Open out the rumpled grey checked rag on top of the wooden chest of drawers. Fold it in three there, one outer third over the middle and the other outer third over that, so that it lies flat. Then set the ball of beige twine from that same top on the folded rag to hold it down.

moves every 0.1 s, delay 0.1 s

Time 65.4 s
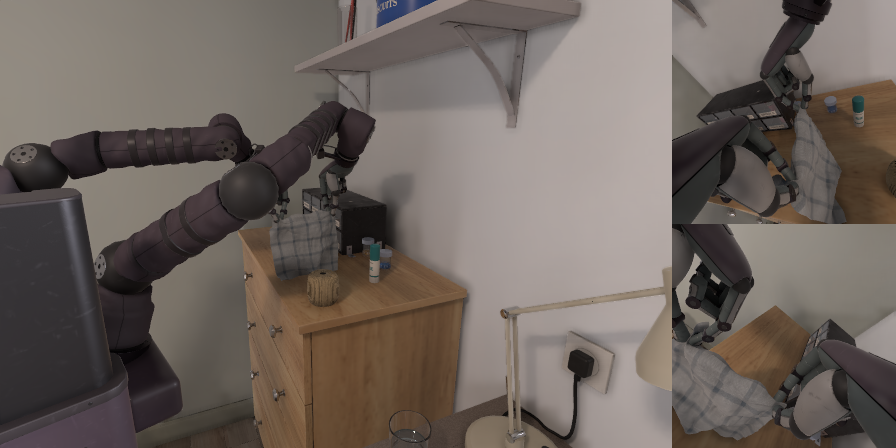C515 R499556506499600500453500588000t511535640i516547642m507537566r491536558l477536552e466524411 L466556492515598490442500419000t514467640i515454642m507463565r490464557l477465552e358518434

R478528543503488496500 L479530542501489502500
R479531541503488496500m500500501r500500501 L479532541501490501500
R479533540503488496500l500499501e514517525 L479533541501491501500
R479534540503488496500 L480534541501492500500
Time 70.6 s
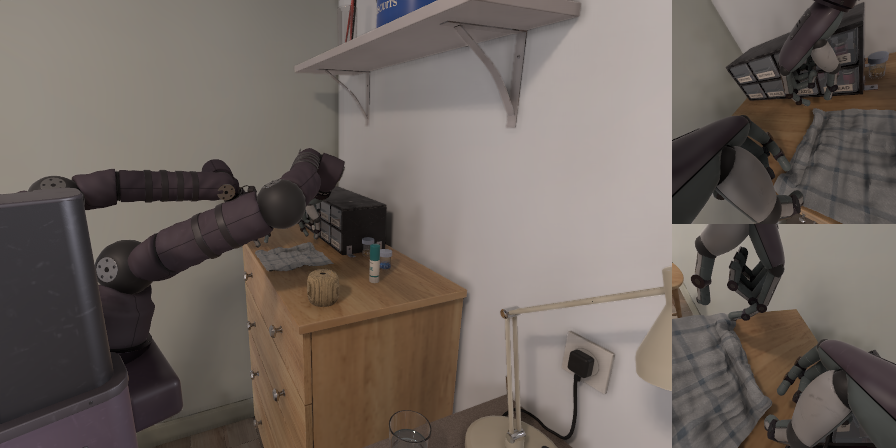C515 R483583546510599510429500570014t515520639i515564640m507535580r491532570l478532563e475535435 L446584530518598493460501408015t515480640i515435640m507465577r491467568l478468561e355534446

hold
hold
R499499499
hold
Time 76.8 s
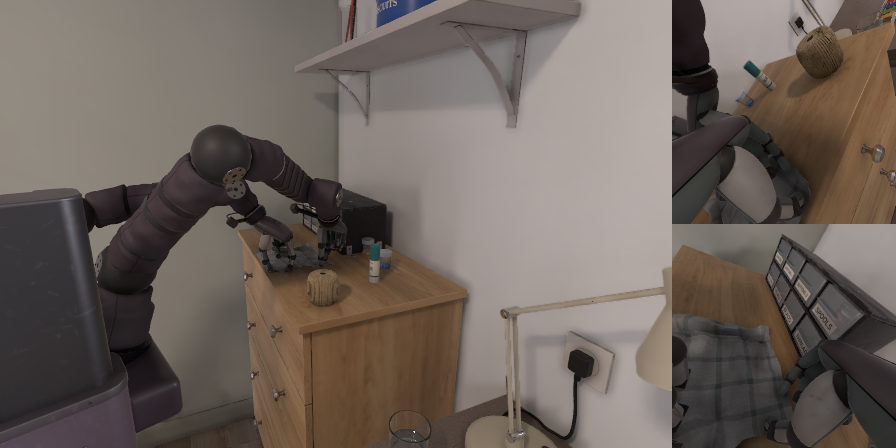C515 R494595516488599503526500597015t515519639i515564641m507535580r491532570l478532563e454509413 L463595500501599512400500509016t515481640i515437640m506465580r491468570l478468563e359545448

R512502473 L511502473
R512502472 L511503472t500499500i499499500
R513503471 L512503472
R512503472 L511504472t501499500i500498500
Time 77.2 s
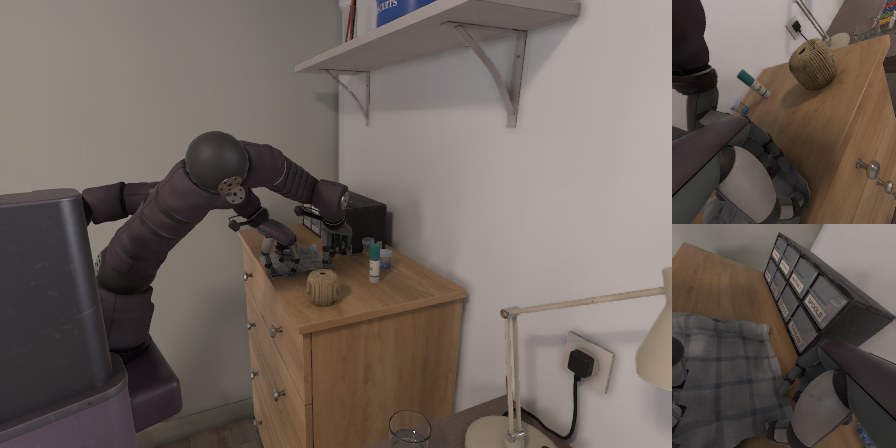C515 R498595509488599504526499597016t515519639i515565641m507535580r491532570l478532563e454512407 L466595493501599512400500509015t514481640i515437640m506465580r491468570l478468563e358542448

R511503475 L510504475
R509503479i499500500 L508504478t503499500
R506503485 L505503485i500498501
hold
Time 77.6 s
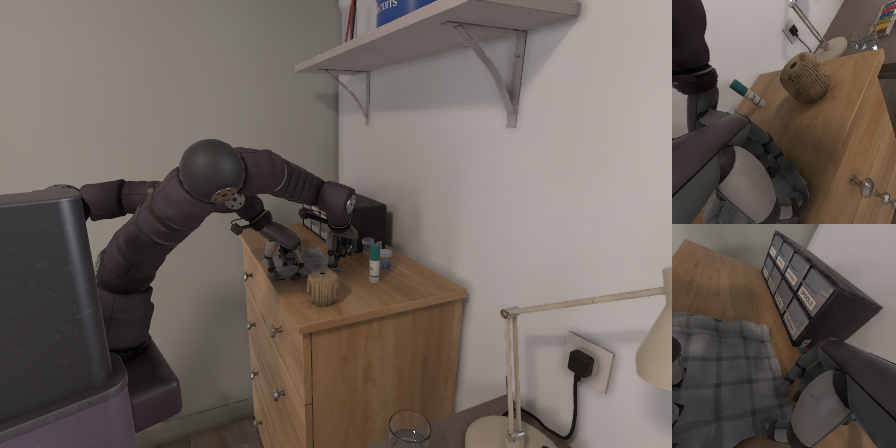C515 R502595502488599504526499597015t515520639i515564641m507535580r491532570l478532563e454514401 L469595486501599513400500509015t513481639i515436640m506465580r491468570l478468563e358539447

Ri500501500 Lt504499500
Rt499499501
Li500498501
hold
Rt499504500i501496500 Lt501496500i500503501
R499502499t499504500i500495500 Lt500496500i500504500
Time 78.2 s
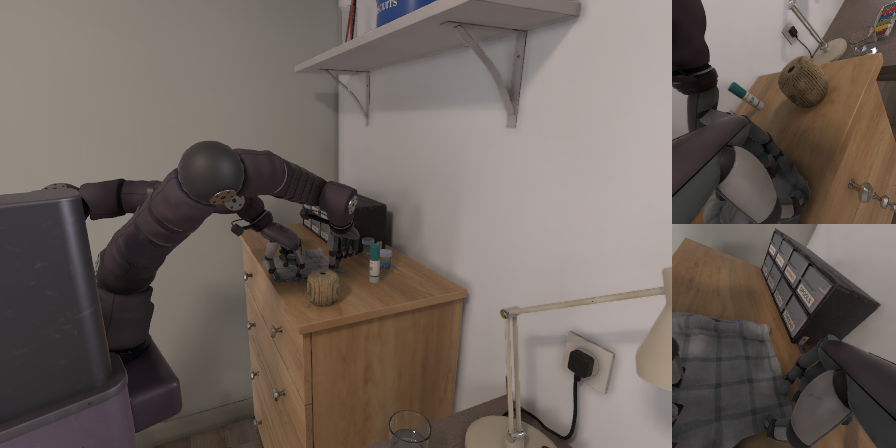C515 R502595500488599503526500596014t516521640i515565640m507535580r491532570l478532563e453515400 L470595484501599512400500509015t515480639i515436640m506465580r491468570l478468563e358539446

R499501499t499505500 L500503498i500505500
R499501499i500496500 Lt499496500i500505500
Rt499505500i500496500 Li500505500
R498501499i500495500 L499503499t500497500i500505500
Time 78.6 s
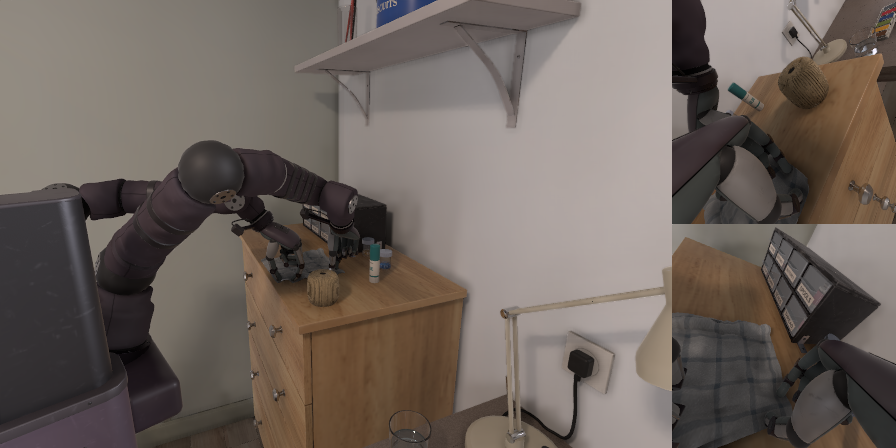C515 R502595500488599503526500596009t516524640i515560640m507535580r491532570l478532563e453515400 L470595484502599512400500509010t515477639i515439641m506465580r491468570l478468563e358539446

Rt499506499i500496500 Lt500496500i500506500
Ri500495500 L499503500
R498501500t499506499i500495500 Lt500496500i501507499
Ri500496500 Lt500496500i501508499
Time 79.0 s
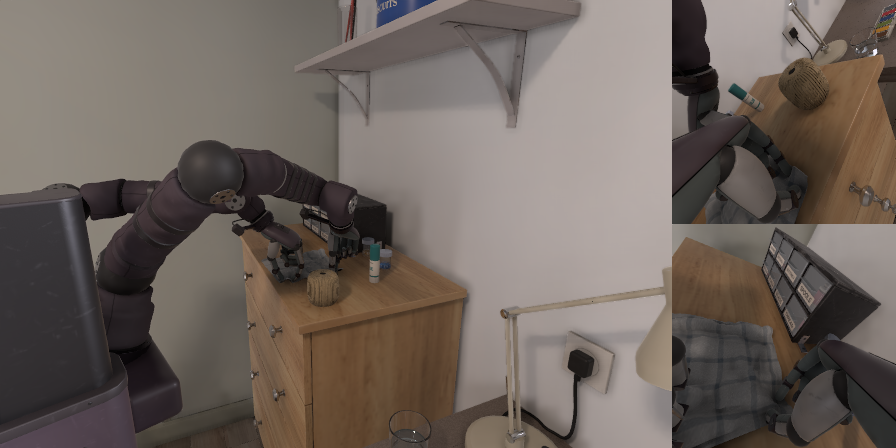C515 R502595500488599503526501597003t517527640i515555640m507535580r491532570l478532563e453515400 L471595484502599512400501509004t515472639i514441641m506465580r491468570l478468563e358539446

R498501499i500496500
R498501499t499504500i500496500 L498504500t500497500i500507499
R498501499i500496500 Lt500497500i500508499
Rt499505500i500496500 Lt500497500
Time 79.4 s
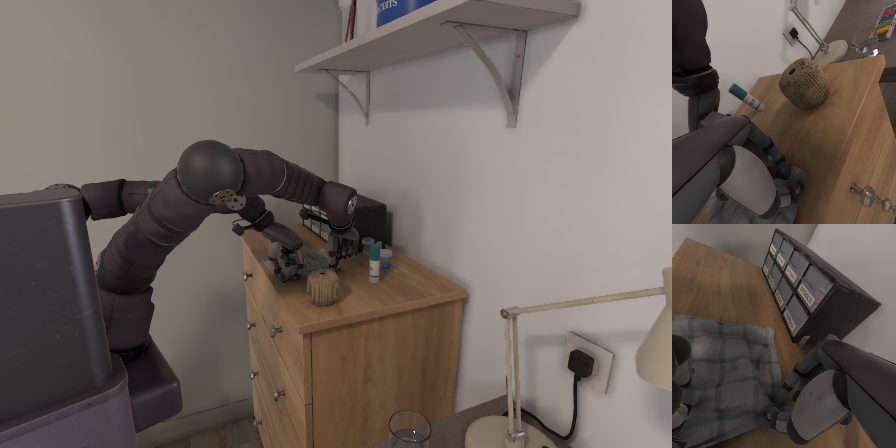C515 R502595500488599503526500597000t517530640i515549640m507535580r491532570l478532563e453515400 L471595484502599512400501509000t515468639i515445642m506465580r491468570l478468563e358539446

R498500500t498505500i500496500 L497503501t500496500i501505499
R498495501t498502500i500496500 L497497501i501502499
R498488502t499501499i501495500 L497491502t500496500
R498481503t499509497i501493497m500500499r500500499l500500499 L497482502t500496500
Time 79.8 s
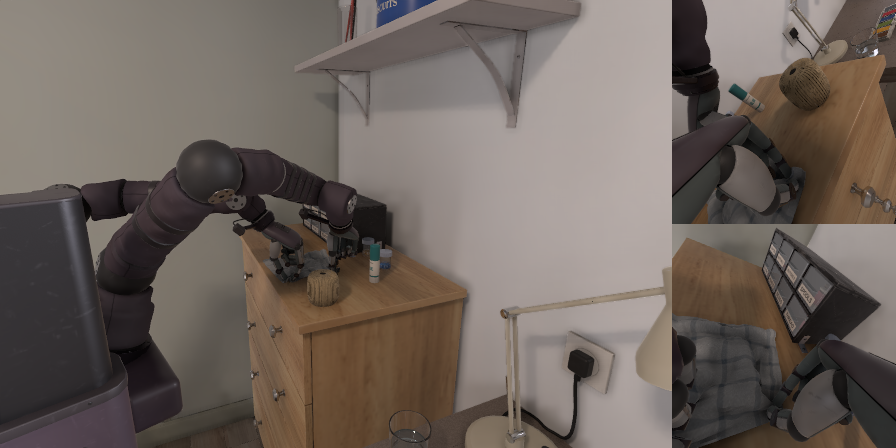C515 R502595500488599503526501597000t516531640i515546641m507535580r491532570l478532563e453515400 L471595484502599512400501509000t515464639i515447642m506465580r491468570l478468563e359539446

R497476503t500516496i502488494m500500496r500500496l500500497 L497476503
R497481503t501520494i503484491 L497481503t500496500
R498488502m500500496r500500496l500500497 L497489502t500496500
Rt501519494m500500496r500501496l500501497 Lt500497499i500507498m500500499r500500499l500500499
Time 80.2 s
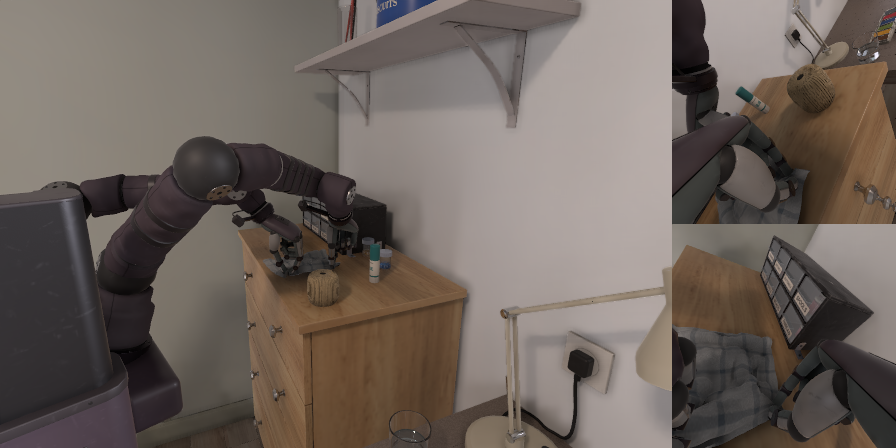C515 R501589501488599503526500596000t515532640i515546641m507535577r491532567l478532560e451513400 L470589485501599512400500509000t515462640i515446642m506465580r491468570l478468563e360537445

Rm500500496l500501497 Lt501491497i502514495m500500496r500499497l500500497
Rm500500496r500501497l500501497 Lt502485494i503520492r500500496
Rm500500496r500501497l500501497 Li503519491m500500496r500500496l500500497
Rm500500496r500501497l500501497 Lm500500496r500500496l500499497
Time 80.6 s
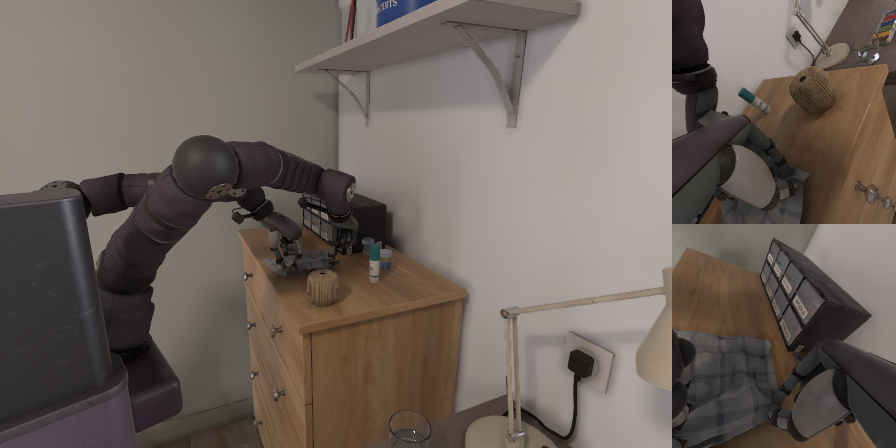C515 R501588501488599503526500596000t516532640i516546641m507536572r491533563l478533557e451513400 L470588485501599512400500510000t515462640i515447642m506465577r491467568l478468561e360537445

Rm500500496r500501497l500501497 Lm500500496r500499496l500499497
Rm500501497r500501498 Lt502484494m500500496r500499497l500499497
Rr500502498l499501498 L498500501m500500496r500499497l500499497
Rm500502498l499501499 Lm500500496r500499497l500499497
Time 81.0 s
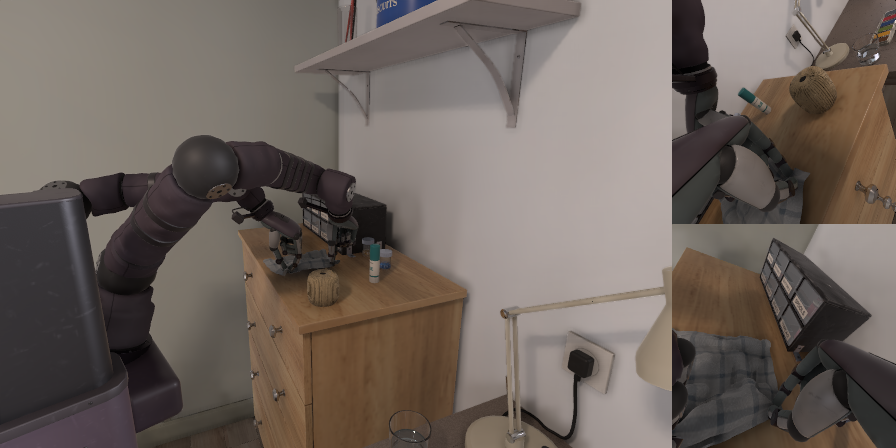C515 R501588501488599503526500596000t516532640i516546641m507536567r491534559l478534553e451513400 L470588485501599512400500510000t515462640i515447642m507464572r491467563l478467557e360537445

Lm500499496r500499497l500499497
Rl500501500 Lm500499497r500499497
Lm500499498r500499498l499499498
Lm500499498r500498498l499499499
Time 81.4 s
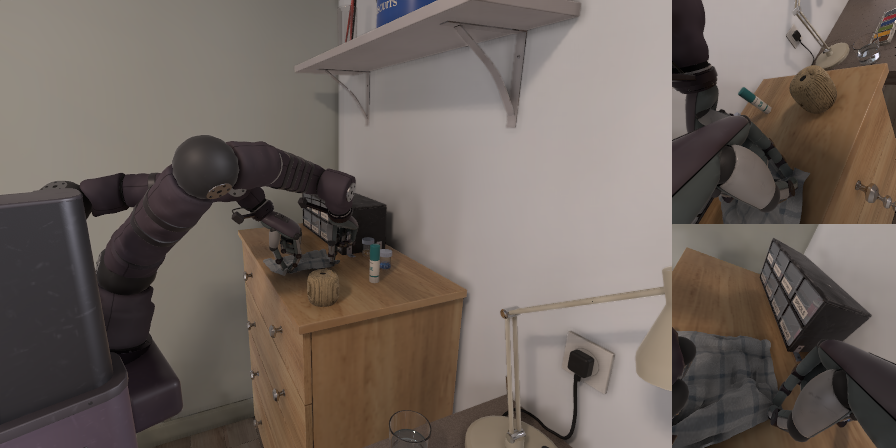C515 R501588501488599503526500596000t516532640i516546641m507538565r491536558l477535552e451513400 L470588486501599512400500510000t515462640i514448642m507464567r491465559l478466553e360537445

Ll499499499
R497495502 L497495502
R495487507 L495487507
R493481513 L492481514
R491480519 L490479521
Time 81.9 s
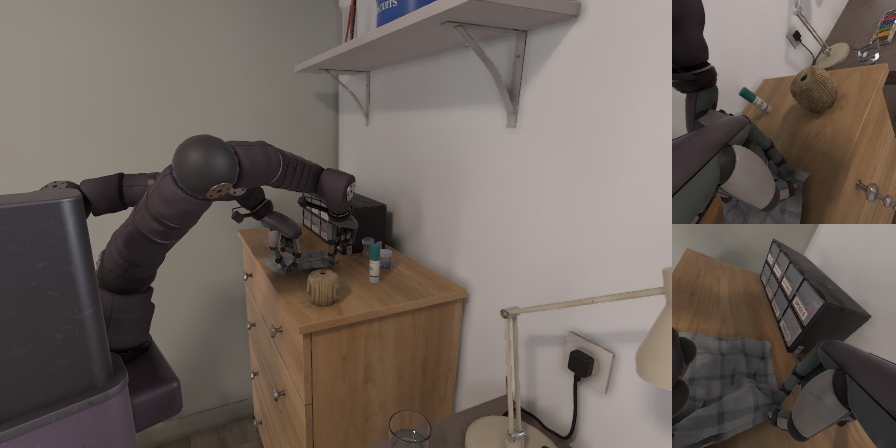C515 R501587502488599503526500596000t516532640i516546641m507538565r491536558l477536552e451512400 L470587486501599512400500510000t515462640i514448642m507463565r491464557l477465552e360537445

R489485523 L487486527
R488494525 L486494530
R488504525 L485505531
R489514522 L486514528
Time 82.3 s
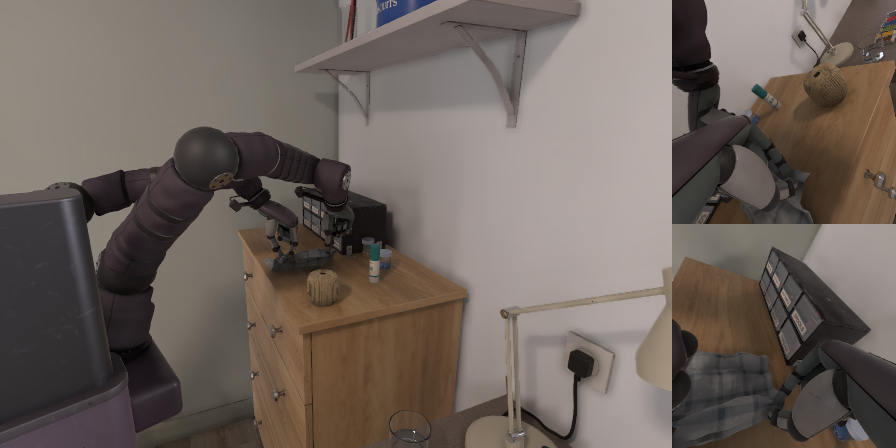C515 R498582508488599503526500596000t516532640i516546641m507538565r491536558l477536552e451509405 L467582494501599512400500510000t515462640i514448642m507463565r491464557l477465552e363538443

R491521518 L488522522
R493525513 L491525515
R495521508e507502510 L494522509
L496514504
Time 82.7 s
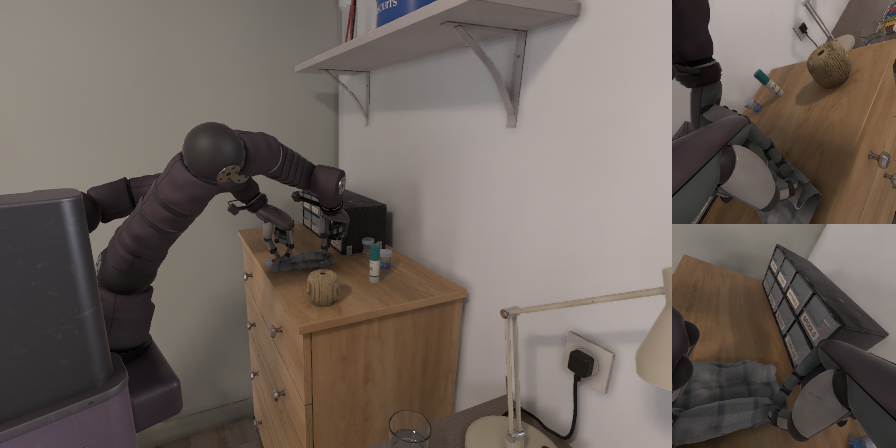C515 R496588514488599503526501597000t516532640i516546641m507538565r491536558l477536552e452508410 L463588502501599512400500510000t515462640i514448642m507463565r491464557l477465552e364543444

R498506501
hold
hold
hold
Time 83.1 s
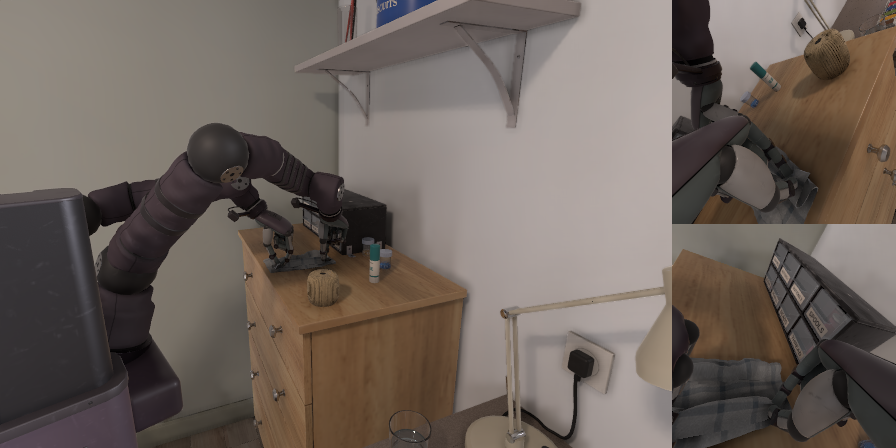C515 R495591515488599503526500596000t516532640i516546641m507538565r491536558l477536552e453508411 L463591503501599512400500510000t515462640i514448642m507463565r491464557l477465552e363544445

hold
R501493494497500497500 L501493494497500497500
R503487489493500495500 L503488488493499494500e492501504
R505483483488500492500 L505484482489499490500
R506485481484500490500 L505485479487500488500
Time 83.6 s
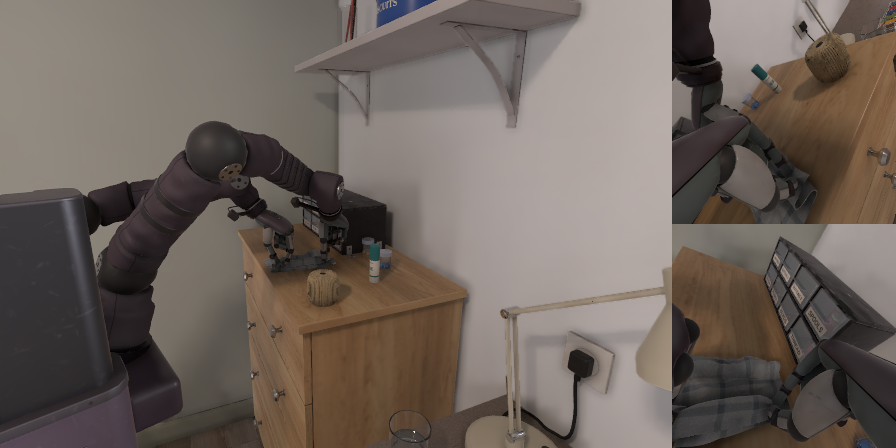C515 R496590514490599500526502596000t516532640i516546641m507538565r491536558l477536552e452507412 L464590502503599510400502509000t515462640i514448642m507463565r491464557l477465552e362544446

R506493481482500489500 L505493480484500486500
R505502483480500488500 L504502482483500484500
R502510489481500488500 L501511489483500484500
R499514496482500489500 L498514496485500485500
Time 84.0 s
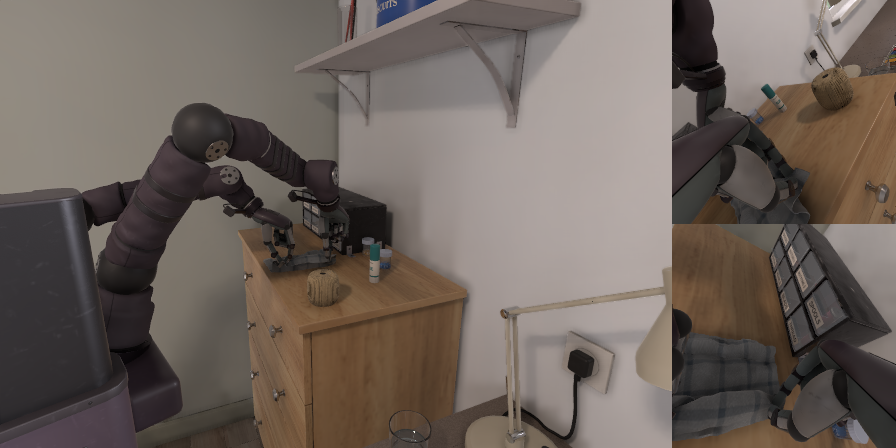C515 R499587507501599483527516595000t516532640i516546641m507538565r491536558l477536552e445499418 L466588495517598494402517507000t515462640i514447642m507463565r491464557l477465552e356546450

R498511500488500492500 L497511500489500490500
R498507501493500495500
R499502500
L499500499499500499500
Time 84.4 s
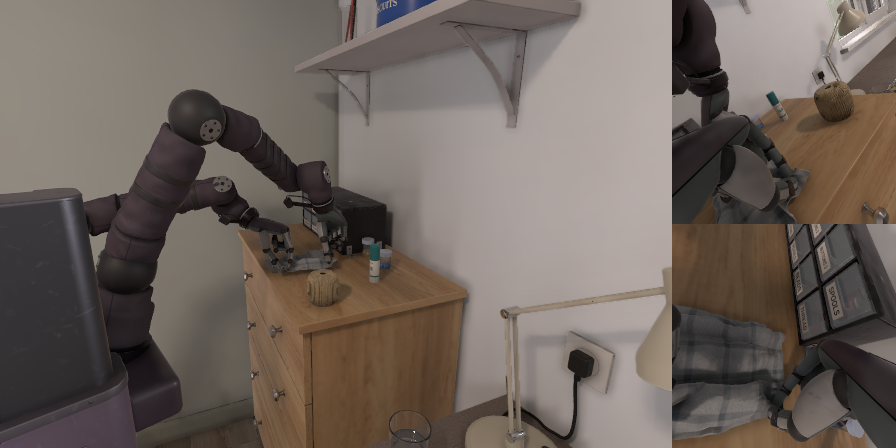C515 R499591506510594468529528591000t516532640i516546641m507538565r491536558l477536552e439494429 L467591494529594481405530504000t515462640i514448642m507463565r491464557l477465552e351552454

hold
R499499499
hold
hold
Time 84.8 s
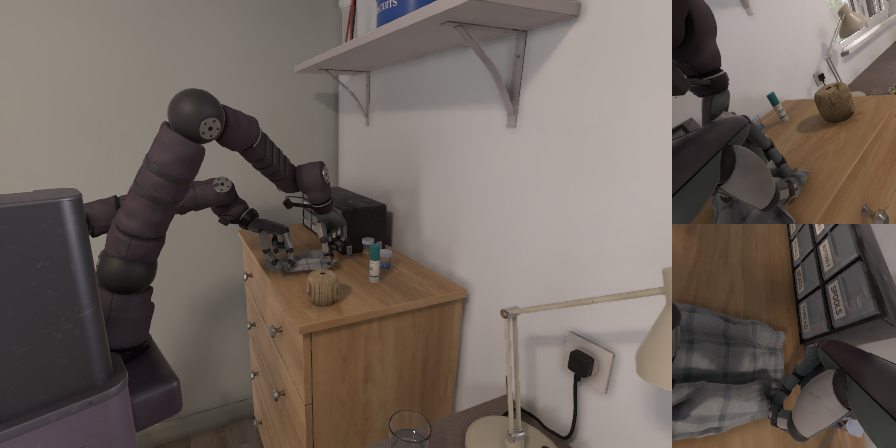C515 R499591506511594467530529591000t516532640i516546641m507538565r491536558l477536552e439493430 L467591493530593480405531504000t515462640i514448642m507463565r491464557l477465552e351553454

L499500498
hold
hold
L499499498
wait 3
R502499493500499499500 L502498492501500499500
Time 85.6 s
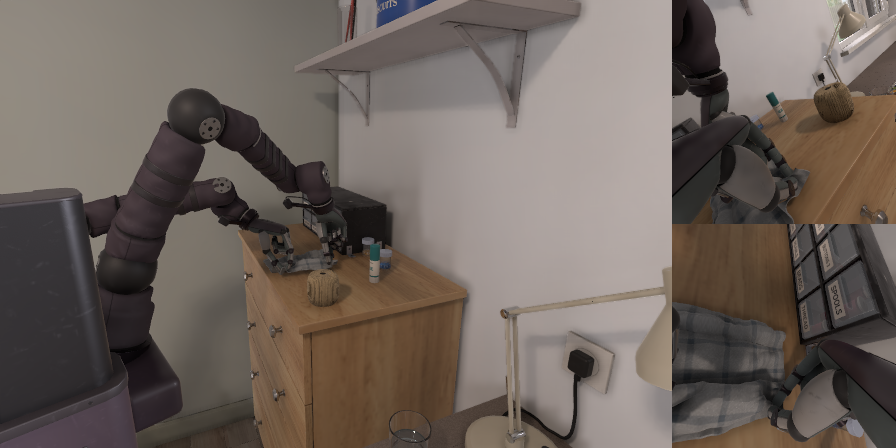C515 R499591506511594467530529591000t516532640i516546641m507538565r491536558l477536552e439493430 L467592493530593480405531504000t515462640i514447642m507463565r491464557l477465552e351553454

R504498485501498499500 L505498485502499498500
R507498478501497498500e504505478 L508498477503499497500
R508498475501496498500e504506474 L509499473503499497500
R510500473500496499500 L509501472
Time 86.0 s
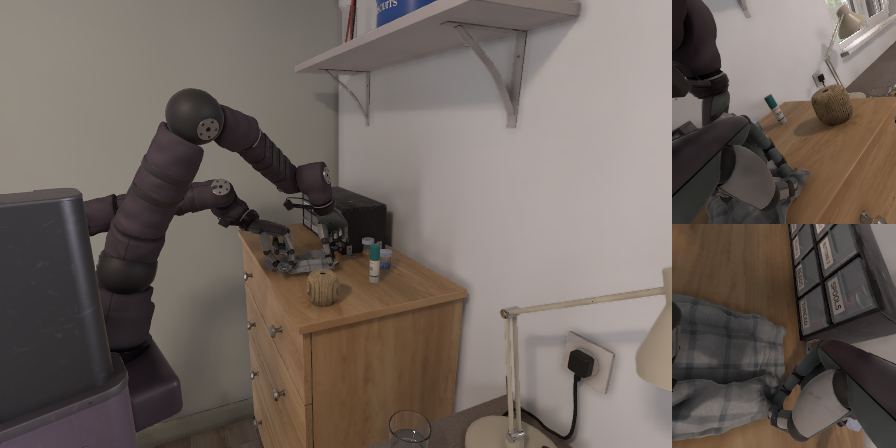C515 R501591503512594468529528592000t516532640i516546641m507538565r491536558l477536552e439494427 L468591490531593482405532504000t515462640i514448642m507463565r491464557l477465552e348551455

R510502473499496499500 L510502472501500498500e493497501
R510503475 L509503475500500498500
R507502479498497499500 L507503479499500497500
R502498491493497497500 L502499491495500494500
